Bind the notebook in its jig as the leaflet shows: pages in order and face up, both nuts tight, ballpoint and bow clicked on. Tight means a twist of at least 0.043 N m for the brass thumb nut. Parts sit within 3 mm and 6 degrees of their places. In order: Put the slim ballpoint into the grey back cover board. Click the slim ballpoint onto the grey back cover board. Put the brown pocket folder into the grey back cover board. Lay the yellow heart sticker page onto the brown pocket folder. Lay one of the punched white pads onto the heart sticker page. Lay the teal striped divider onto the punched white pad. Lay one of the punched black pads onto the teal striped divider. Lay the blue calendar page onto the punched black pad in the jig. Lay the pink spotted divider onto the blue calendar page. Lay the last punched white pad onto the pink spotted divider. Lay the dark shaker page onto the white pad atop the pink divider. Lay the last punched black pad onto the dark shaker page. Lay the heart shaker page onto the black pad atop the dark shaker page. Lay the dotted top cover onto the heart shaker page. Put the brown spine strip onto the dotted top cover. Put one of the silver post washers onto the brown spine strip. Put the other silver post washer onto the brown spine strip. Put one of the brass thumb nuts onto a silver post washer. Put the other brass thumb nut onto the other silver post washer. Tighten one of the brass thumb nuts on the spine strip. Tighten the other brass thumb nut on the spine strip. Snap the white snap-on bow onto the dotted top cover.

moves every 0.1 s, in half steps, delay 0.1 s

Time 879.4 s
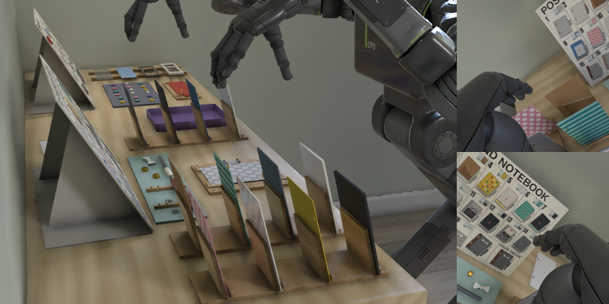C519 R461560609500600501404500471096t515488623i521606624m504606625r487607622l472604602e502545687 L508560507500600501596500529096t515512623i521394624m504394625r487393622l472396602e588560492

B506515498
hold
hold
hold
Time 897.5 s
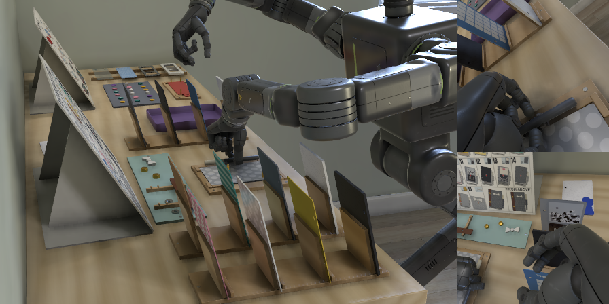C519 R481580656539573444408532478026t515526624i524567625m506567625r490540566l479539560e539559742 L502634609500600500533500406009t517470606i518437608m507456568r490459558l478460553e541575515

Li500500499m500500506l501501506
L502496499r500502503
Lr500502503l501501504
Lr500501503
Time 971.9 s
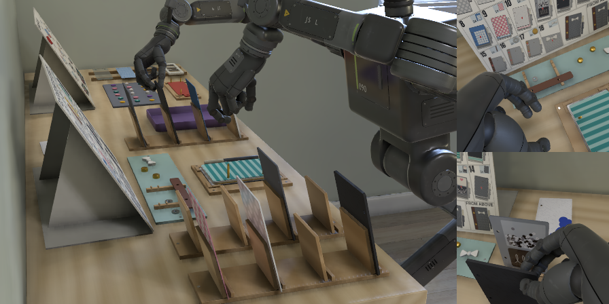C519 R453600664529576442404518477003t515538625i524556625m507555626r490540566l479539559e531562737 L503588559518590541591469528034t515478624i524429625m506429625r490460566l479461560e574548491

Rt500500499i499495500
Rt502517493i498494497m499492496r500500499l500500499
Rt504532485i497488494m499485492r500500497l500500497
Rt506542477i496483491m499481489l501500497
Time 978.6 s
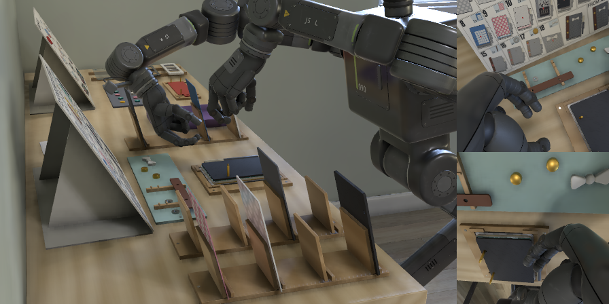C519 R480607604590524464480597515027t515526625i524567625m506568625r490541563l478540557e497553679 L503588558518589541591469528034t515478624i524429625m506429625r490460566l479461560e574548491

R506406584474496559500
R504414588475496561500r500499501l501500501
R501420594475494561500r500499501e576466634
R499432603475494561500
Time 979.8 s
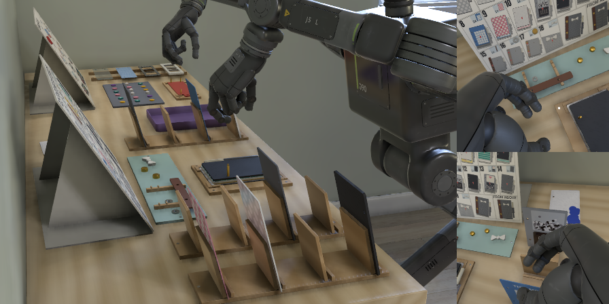C519 R472584667531576442405522478027t515526625i524567625m506567625r490540566l478539560e544566745 L503588559518590541591469528034t515478624i524429625m506429625r490460566l479461560e574548491

R490546547
R495526522
hold
R502498499501500502500
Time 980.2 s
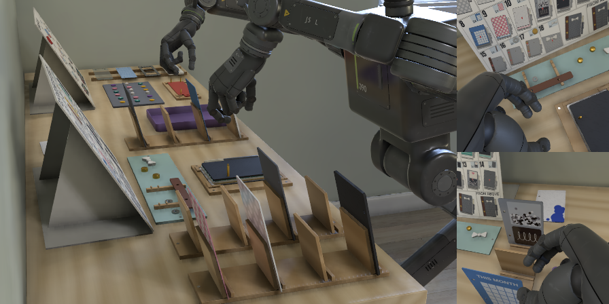C519 R470592676529576441405519477027t515526625i524567625m506567625r490540566l478539560e547569746 L503588559518590541591469528034t515478624i524429625m506429625r490460566l479461560e574548491

R503498498
hold
R506502494t500506499i500495500m500496500
R507512486
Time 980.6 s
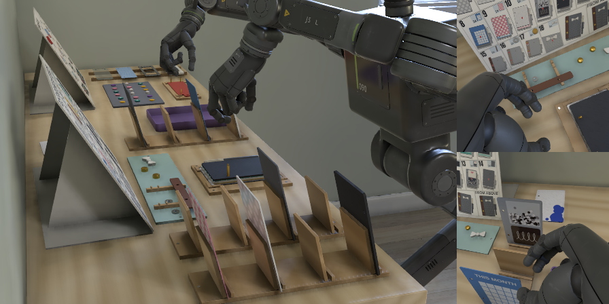C519 R470592676528576442404518477026t515526625i524567625m506567625r490540566l478539560e547569746 L503588559518590541591469528034t515478624i524429625m506429625r490460566l479461560e574548491

R510522479t500505500i500495500m500496500
R514528474t500503500i500495500m500496500
R514526474t500503500i500495500m500496500
R513524475t500504500i500495500m500496500
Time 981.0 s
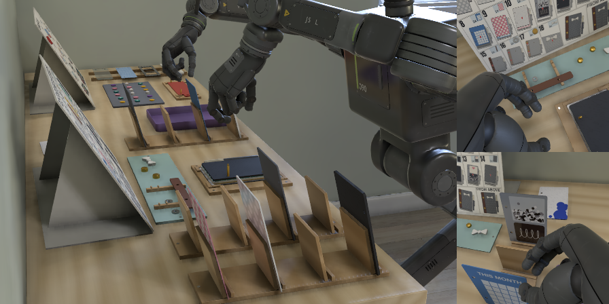C519 R471597672529576442404518477014t515532624i524560625m506561625r490540566l478539560e548569746 L503588559518590541591469528034t515478624i524429625m506429625r490460566l479461560e574548491

R510516482i500495500m500496500
R508508490t500504500i500495500m500496500
R505500497t500504500i500494500m500496500
Rt500504500m500496500
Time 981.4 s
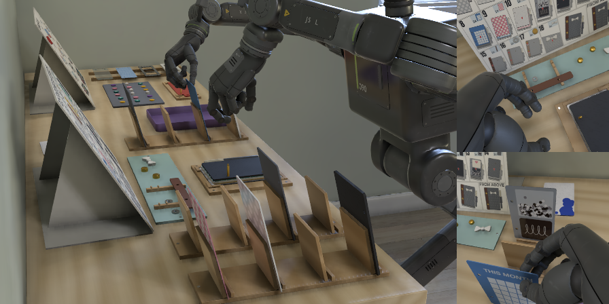C519 R473600669529576442404518477004t515537624i524554626m506556625r490540566l478539560e548570746 L503588559518590541591469528034t515478624i524429625m506429625r490460566l479461560e574548491

Rt500504500m500496500
Rt500501500m500501500
Rt502515494i497491496m500495497r500500499l501500499
Rt504529486i495484493m499488493r500500497l501500497
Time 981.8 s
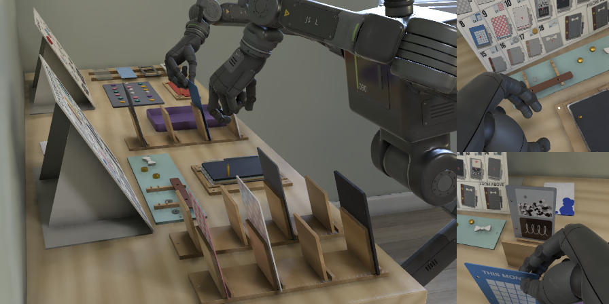C519 R473600669529576442404518477000t515539625i524552626m506554625r490540566l478539560e548570746 L503588559518590541591469528034t515478624i524429625m506429625r490460566l479461560e574548491

Rt505537479i494480490m498483490
Rt505535479i495479489r500500497l501500497
R502486496i496478489r500500497l501500497
R504464495
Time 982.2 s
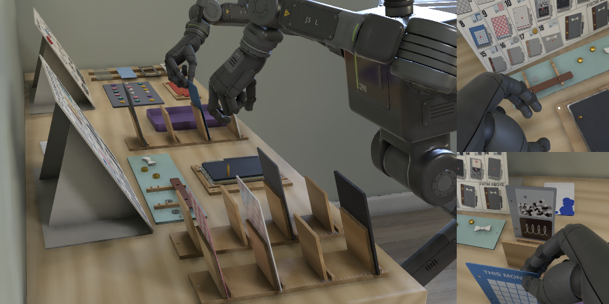C519 R473600669529576442404518477000t515542623i524551626m507552624r490540562l479539556e548570746 L503588559518590541591469528034t515478624i524429625m506429625r490460566l479461560e574548491

R513444473t505535480i493479490r500500497l500500498
R528434440
R540444403501500497500r500501497l500501498e465468482
R541460379501500494500e449450473 Le501498502
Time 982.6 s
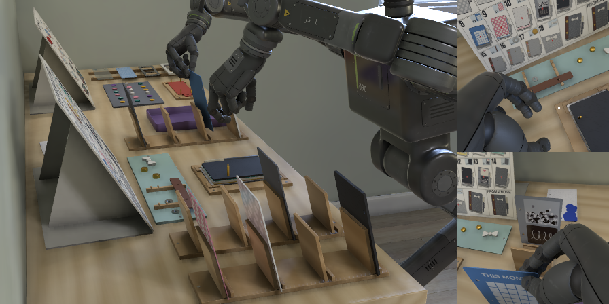C519 R476590662528576442404518477000t515541623i524550626m508552624r490540559l479539554e544566745 L503588559518590541591469528034t515478624i524429625m506429625r490460566l479461560e574548491

R533480370504500483500e429432455
R524500371509500466500i493481490m497483490r499501499l500501499
R513516380514500451500
R504524395517500444500
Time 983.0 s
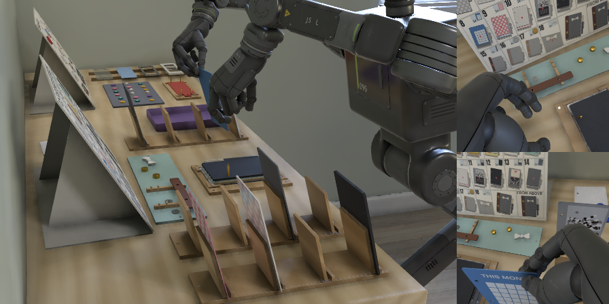C519 R482588638540573445408534478000t515541623i524550625m507552624r490541557l479541552e527552732 L503588559518590541591469528034t515478624i524429625m506429625r490460566l479461560e574548491

R502532411519500440500t506535480r500501499l500501499
R502534421519502440500e416468387
R502540425522504441500
R503546430526504443500
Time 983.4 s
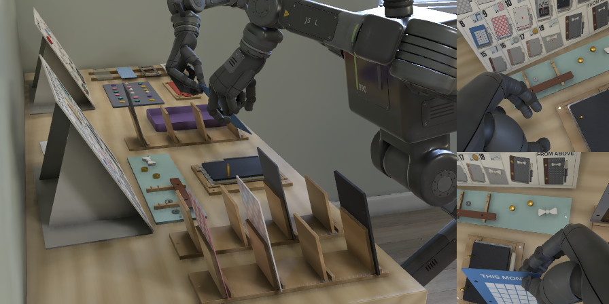C519 R483594620567558453429569486000t515541623i524550625m506552624r490542556l478542551e510545711 L503588559518590541591469528034t515478624i524429625m506429625r490460566l479461560e574548491

R506552435528504444500
R507558441532506446500
R509562447533506448500
R509568451534506450500
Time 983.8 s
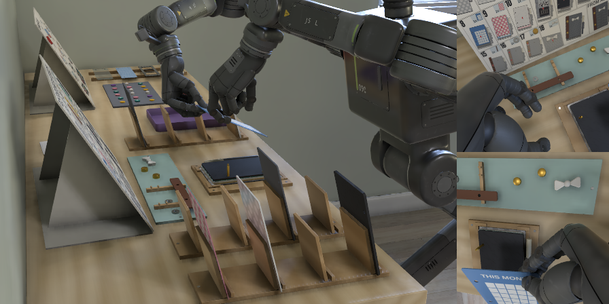C519 R484604608584538460461592504000t515541623i524550625m506552624r490542556l478542551e499550688 L503588558518590541591469528034t515478624i524429625m506429625r490460566l479461560e574548491

R509568461528506458500e473552398
R508562476517504475500
R504542491508502490500
R503522501
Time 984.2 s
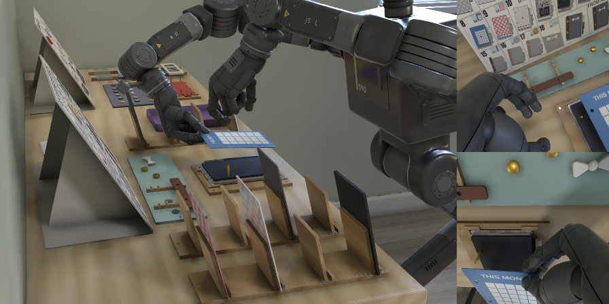C519 R486616601590523463484597521000t515541623i524550625m506552624r490542556l478542551e495559674 L503588558518589541591469528034t515478624i524429625m506429625r490460566l479461560e574548491

R502506503500500500500
hold
hold
R503498493506500498500
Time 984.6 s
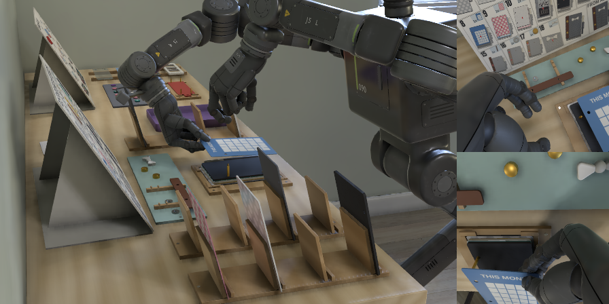C519 R486618601590522463485597521000t515541623i524550625m506552624r490542556l478542551e495560674 L503588558518589541591469528034t515478624i524429625m506429625r490460566l479461560e574548491

R507498488514502496500
R509500485518502495500
R509500487515502498500
R506500491511500498500
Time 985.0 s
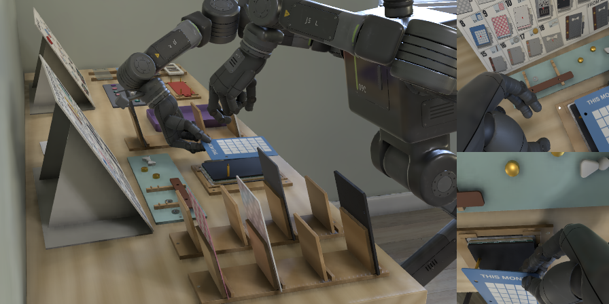C519 R487618599590523464487595530000t515541623i524550625m506552624r490542556l478542551e495559668 L503588558518589541591469528034t515478624i524429625m506429625r490460566l479461560e574548491

R502498496506500498500
hold
R503498501
hold
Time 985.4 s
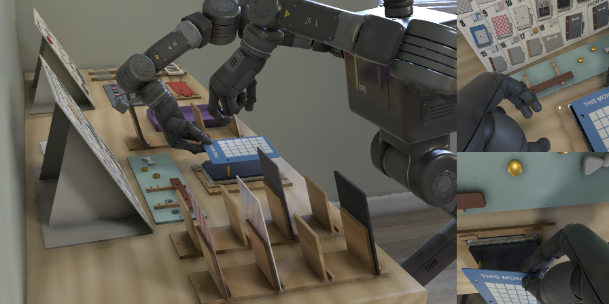C519 R487618598590524465488593533000t515541623i524550625m506552624r490542556l478542551e495560666 L503588558518589541591469528034t515478624i524429625m506429625r490460566l479461560e574548491

hold
hold
R499506503
R499514503500502500500
R502520503
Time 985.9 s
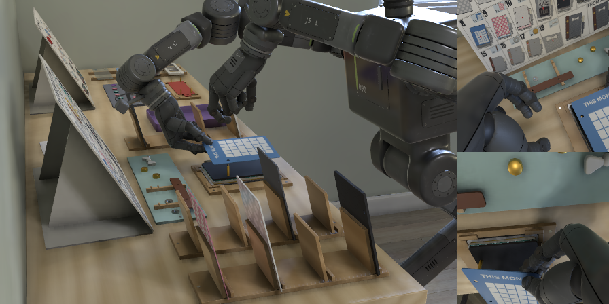C519 R487619598590524465488594533000t515541623i524550625m506552624r490542556l478542551e495560666 L503588558518589541591469528034t515478624i524429625m506429625r490460566l479461560e574548491

R502516503
R502510503
R501502502
hold
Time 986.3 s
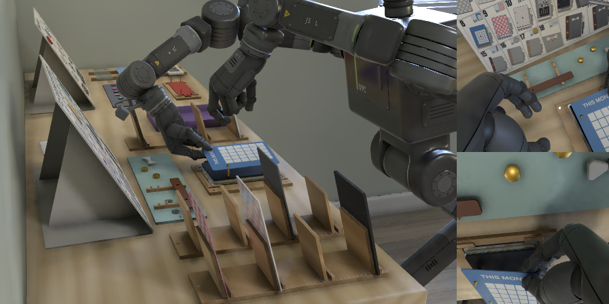C519 R487622598590524464489594534000t515541623i524550625m506552624r490542556l478542551e494562666 L503588558518589541591469528034t515478624i524429625m506429625r490460566l479461560e574548491

hold
R501496502t503519492i496490496m499491495 L498494478t500496500i500504500m500504500
R501494502t499500500i500499500m500499500 L494490449499500503500t500491499i499505499m500505499r500500499l500500499
Rt500499500i500501500m500501500 L488486410498498504500t500499500i500502500m500502500r499500500l501500500e543514478
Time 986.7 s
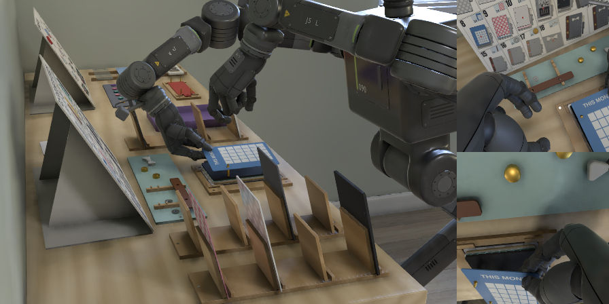C519 R487622598590524464489594534000t515541624i524550626m506553625r490542556l478542551e494562666 L503587556518590541591469528030t515475624i524431625m506431625r490460566l479461560e576549490

R503494501t500499500i501501500m500502500 L484482382499500506500t500495499i500503499m500503499r500500499e545516478
R503494501t500499499i501505500m500502499 L480480365499500506500t501484495i499509498m500509497r500500498l500500498e546516480
R499494503t501499499i501504500m500502499 L481482358499500506500t500497500i500501500m500502500r501500500l500501500e537518484
R484494508t501492500i500512499m500509500r500500503l500499503 L481488358497500507500t499506502i501497501m500497501r500500501l500500501e527518487
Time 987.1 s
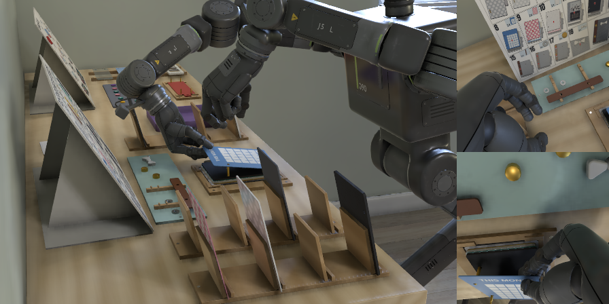C519 R487621598590524464488593534000t514537624i524550625m506555625r490542556l478542551e495561666 L499585533515590540592472529011t516463621i523438624m506438623r490460565l479461558e585552486

R468484513t501486500i501519499m500512501r500499504 L478492358497500507500t499511503e522516490
R469458510498498504500t500490501i500515499r500498507l501498506 L479500359497500507500i500498501m500497501
R479428504495498510500t500496500l500499503 L479506359497500507500
R500414488484494527500m500501500r500500504l500500503e509434525 L482512360497500507500
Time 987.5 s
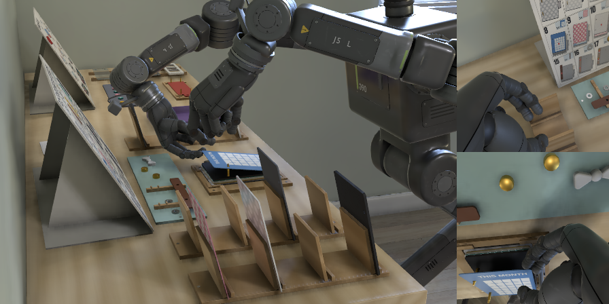C519 R482616599590525464487594533027t515526624i524567625m506567625r490540562l478540556e495559665 L494584504511591540593476529025t515473624i524433625m506433625r490460566l479461560e588556484

R518422477475492542500t500501500r500500502l500500502e515420545 L481516363497500507500
R529430467470490553500r500500502 L480520365495500508500
R531436466470492557500 L481520374
R531438466468492558500r500500501l501500501 L486518400496498505500
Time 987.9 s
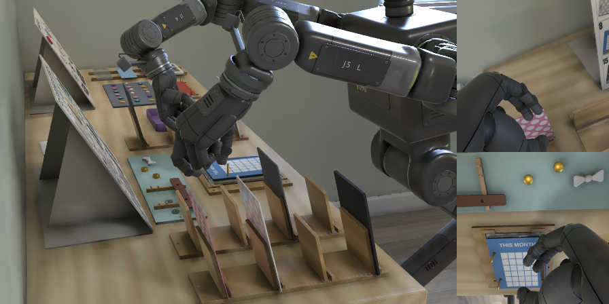C519 R485603594582544463459590517026t515526624i524567625m506567625r490540565l478540558e499543676 L491588477508592538594480529026t515474624i523433626m506433625r490460566l479461560e581558486

R531438466468490558500 L488510429
R532440468467490556500e533442541 L492502465
R533438467467490556500l500499501 L496498490
R533440467467490556500
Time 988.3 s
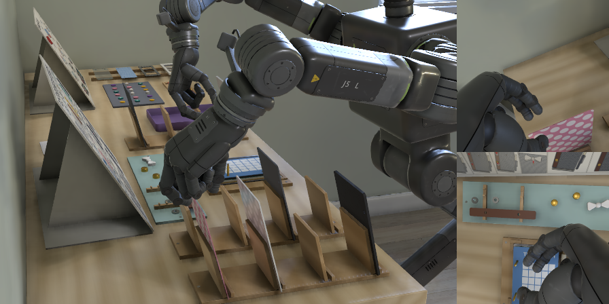C519 R490592587563564456427568496026t515526624i524567625m506567625r490540566l479540559e505532685 L488590464506592538594482530026t515474624i523433626m506433625r490460566l479461560e575558488

R532444468469492555500
R528454473474492548500
R521464482479494535500
R512478490489496519500e518476498
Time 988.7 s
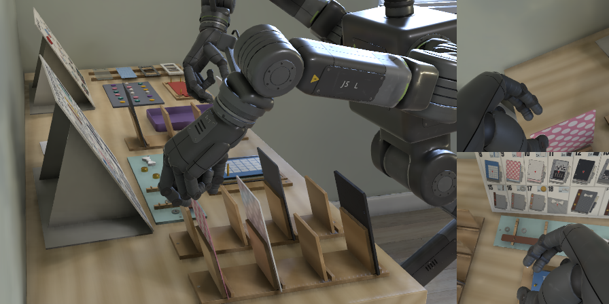C519 R494583580542573447409537480026t515526624i524567625m506567625r490540566l479539560e512523688 L488590464506593537594482530026t515474624i523433626m506433625r490460566l479461560e575558488

hold
hold
hold
hold
hold
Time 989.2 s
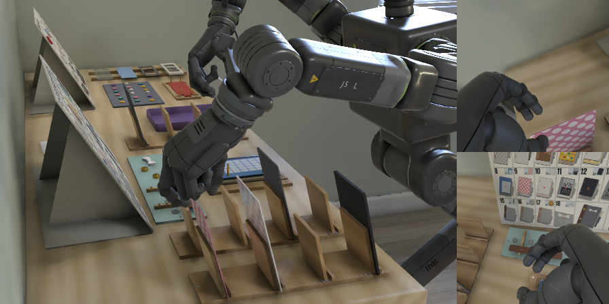C519 R495581579538574445408532478026t515526624i524567625m506567625r490540566l479539560e513521688 L488590464506593537594482530026t515474624i523433626m506433625r490460566l479461560e575558488

R502498503
L504496502
hold
R502498503 L502496503
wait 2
L503508508t500497500i500504500m500503500
L503520512t500495500i500506500m500505500
L504532517t500495500i500506500m500505500e518510491
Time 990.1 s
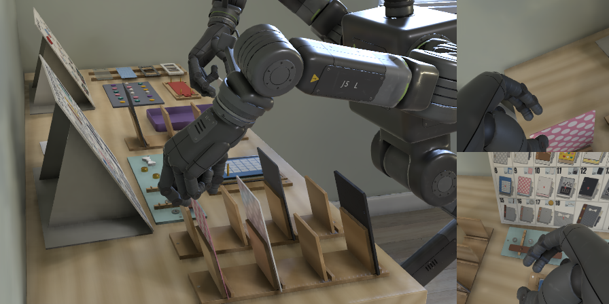C519 R495581579538574445408532478026t515526624i524567625m506567625r490540566l479539560e513521688 L488591464506593537594482530023t515472624i523435626m506434625r490460566l479461560e577560487

L505534518t500496500i500506500m500505500
L505532518t500496500i500506500m500505500
L502526515t500496500i500506500m500505500
L502516511t500496500i500507500m500505500
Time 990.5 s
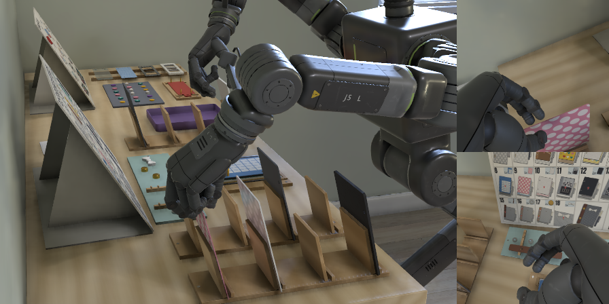C519 R495581579538574445408532478026t515526624i524567625m506567625r490540566l479539560e513521688 L489598467506593537594482530010t515467624i524443626m506441626r490460566l479461560e580562486

Lt500496500i500506499m500506500
Lt500496500m500506500
Lt500495500
Lt501494498i499503499m500503498
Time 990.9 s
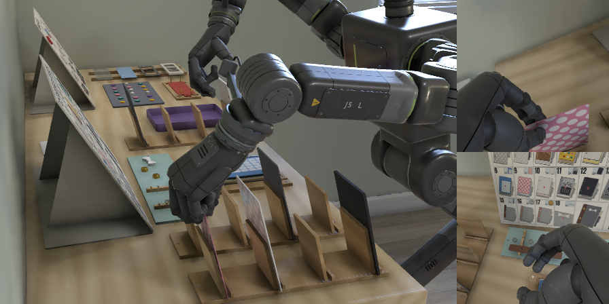C519 R495581579538574445408532478026t515526624i524567625m506567625r490540566l479539560e513521688 L489600468506593537594482530000t515463625i524449625m506448626r490460566l479461560e581562485

L502492503t502480491i497511495m499509494r500500498l500500498
L503474508t504467483i495518492m498516490r500500497
L506450517t505464479i494519490m498517489r500500497l501500497
L513436554i494519490r500500497
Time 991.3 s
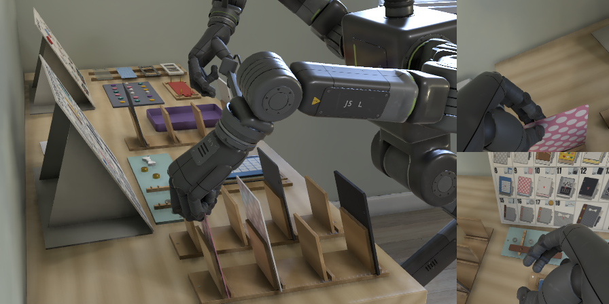C519 R495581579538574445408532478026t515526624i524567625m506567625r490540566l479539560e513521688 L489597468506593537594482530000t515460624i524450625m506449624r490460564l479461558e581561485

L517438594m498517490r500500497l501499497
L501458625r500500497e523482495
L480480636r500500497l500500498e499486503
L464496644t506465480m498518489r500499497l500500498e473484510
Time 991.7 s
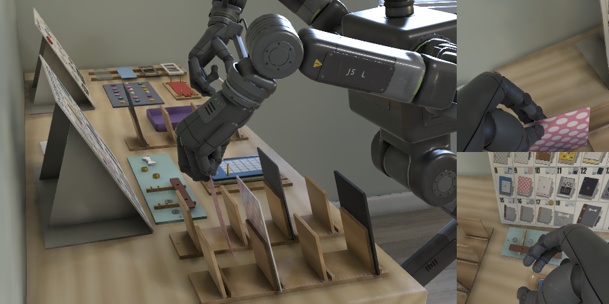C519 R496581579538574445408531478026t515526624i524567625m506567625r490540566l479539560e513521688 L490588486505593537594482530000t515459623i524451625m506449625r490460560l479460555e586557485

L459500645e462486515
L458496643r500499498l500499498e454480520
L463496642
L475496644502502499500
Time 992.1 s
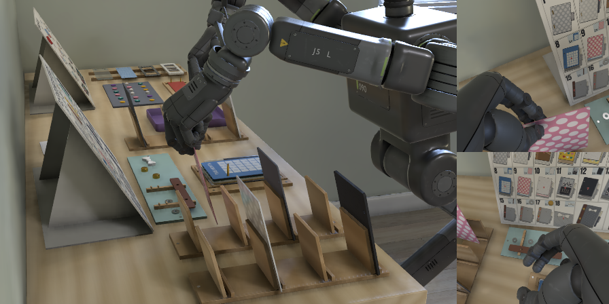C519 R495581579538574445408532478026t515526624i524567625m506567625r490540566l479539560e513521688 L482588514506593537594482530000t515460623i524451625m506449625r490459557l479459552e577554488

L493496642501502497500r499499499l500499499
L532498632503500493500e475480516
L568498618504500488500e500478507
L594498603505500485500e512480500
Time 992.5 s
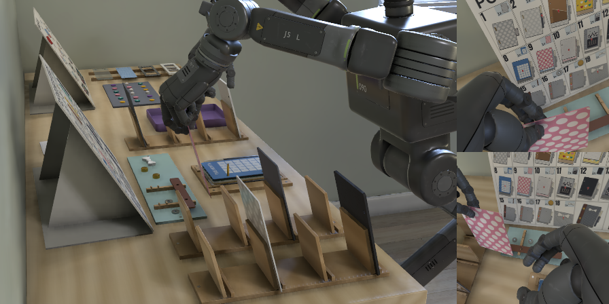C519 R495581579538574445408532478026t515526624i524567625m506567625r490540566l479539560e513521688 L483588540509592538593479530000t515460623i524451625m506449625r490458556l478458551e572550492

L599498589505500485500e515484498
R501498502 L585496569504500488500
L559498548504500491500
L531498526
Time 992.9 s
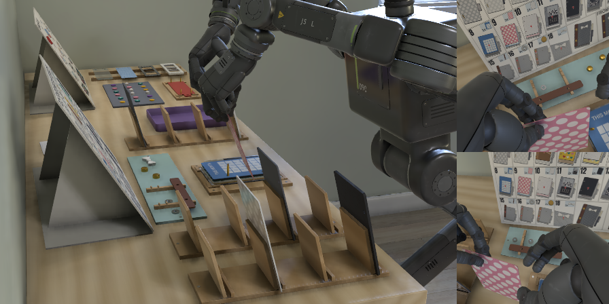C519 R495581579538574445408531478026t515526624i524567625m506567625r490540566l479539560e513521688 L501588556516590540591471529000t515460623i524451625m506449625r490458556l478458551e574548491

hold
L504498502
hold
Li493519490r500499499
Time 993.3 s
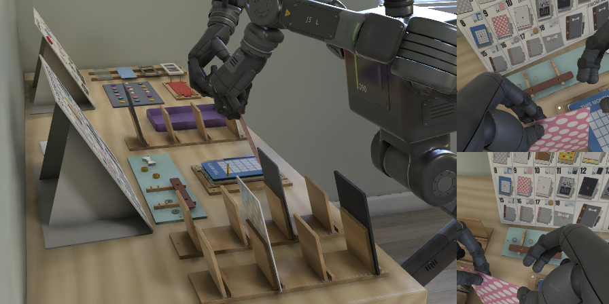C519 R495581579538574445408532478026t515526624i524567625m506567625r490540566l479539560e513521688 L503588559518589541591469529000t515460623i524451625m506449625r490458556l478458551e574547491

hold
hold
L500498500
hold
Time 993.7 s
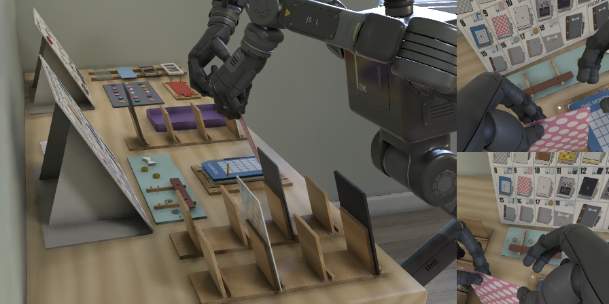C519 R495581579538574445408532478026t515526624i524567625m506567625r490540566l479539560e513521688 L503588558518589541591469529000t515460623i524451625m506449625r490457556l478458551e574548491

hold
hold
R513510491500506500500t500504500i500496500m500495500
R524524482499512498500
R533532474501516497500t500504500i500495500m500495500 Li493520489
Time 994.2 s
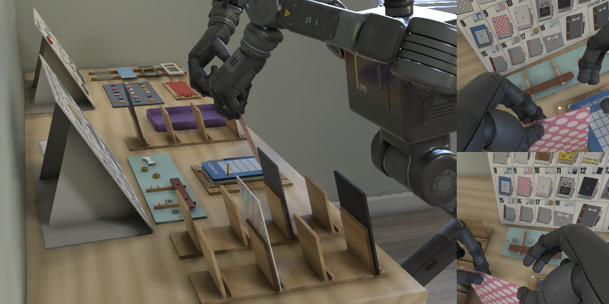C519 R496582578537574444407532480022t515528624i524565625m506565625r490540566l479539560e514519685 L503588558518589541591469529000t515460623i524451625m506449625r490457556l478458551e574548491

R532528475502514499500t500504500i500495500m500495500
R521518484502510499500i500495500m500495500 L501498502
R510506496500504500500t500504500i500495500m500495500
Rt500504500i500495500m500495500
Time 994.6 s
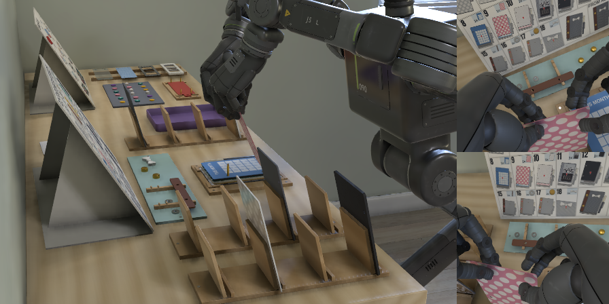C519 R501587573533574441406533488011t515533624i524559625m506559625r490540566l479539560e516516678 L503588558518589541591469529000t515460623i524451625m506449625r490457556l478458551e574548491

Rt500504500i500495500m500495500
Rt500504500i500495500m500495500
Rt500504500i499495500m500496500
Rt500504500
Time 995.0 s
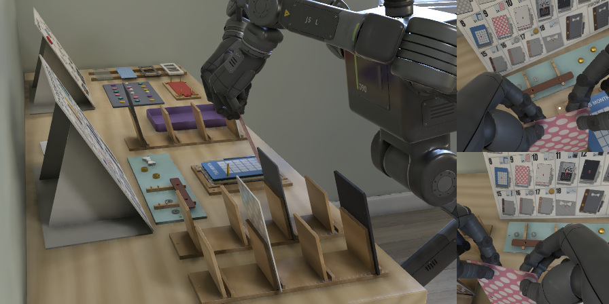C519 R501587574533574441406533488000t515538624i524553626m507553626r490540566l479539560e516516679 L503588558518589541591469529000t515460623i524451625m506449625r490457556l478458551e574548491

Rt500501500i499498499
Rt501514495i498492497m499492496r500500499l500500499 Lt505473487i495516492m499513492
Rt503528486i496485493m498485491r500500497l501500497 Lt502490497i498505498m500505498
Rt505537478i495480490m498481488 Lt500501500i500499500m501500500
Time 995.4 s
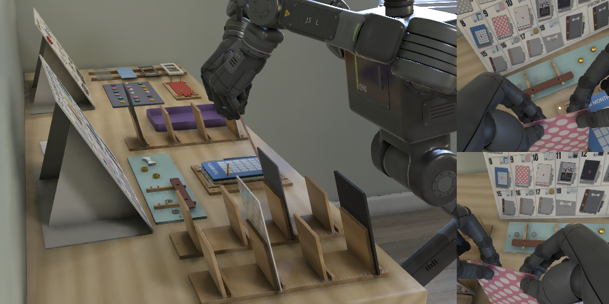C519 R501587574533574441406533488000t515540624i524552626m506551626r490540565l479539559e516516679 L503588558518589541591469529000t514460624i523451625m505449625r490457556l478458551e574548491

Rt505536479r500500497l501501497 Lt500501500m501499500
Ri495480490m497481488r500500497l501500497 Lt500501499i500498499m500498499
Rr500500497l500500498 Lt500501499m500498499
Rr500500497l500500498 Lt500504500i501492500m500494500r500501501l500501501
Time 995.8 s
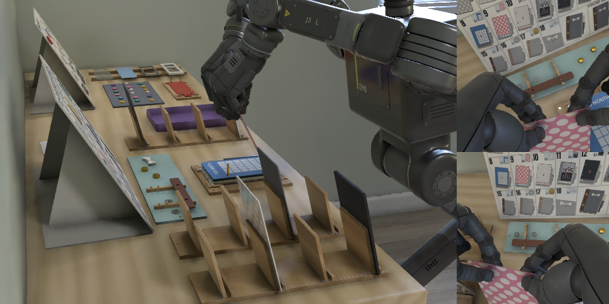C519 R501587574533574441406533488000t515541623i524551626m506551625r490540561l479539555e516516679 L503588558518589541591469529000t514463624i523449625m506447625r490457556l478458551e574548491

Lt501511501i501486501m500488501r500501502l500500503
Ri493481490r500501497l500501498 Lt501518500i500483501m500484501r500502506l501502505
Lt501513500i500488500r500501504l500501503
Lt500505500l501502503
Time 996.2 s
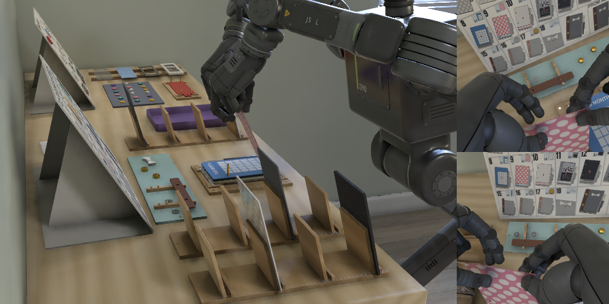C519 R501587574533574441406533488000t516541624i524551625m507551625r490540558l479540553e516516679 L503588558518589541591469529029t515477624i524433625m506432625r490459560l478460555e574548491

Rr500501499l500501499 Lt500499500r500500502l501501503
R499500503499500498500 Ll501501503
R491508515502500489500 Lr500500502
R481518529507500477500r499501499l500501499 Lr500500502l500500502
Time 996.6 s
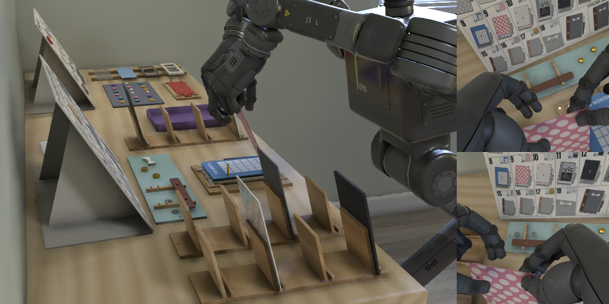C519 R501588574534573441407534488000t516541624i524551625m507551625r490541557l478541552e515517680 L503588558518589541591469529034t515478624i524429625m506429626r490459563l479461558e574548491

R469528541511498462500 Lr500500502
R465534546512496452500 Lr500500502
R461534546512492445500 Lr500500502
R460534545512490440500e452594507
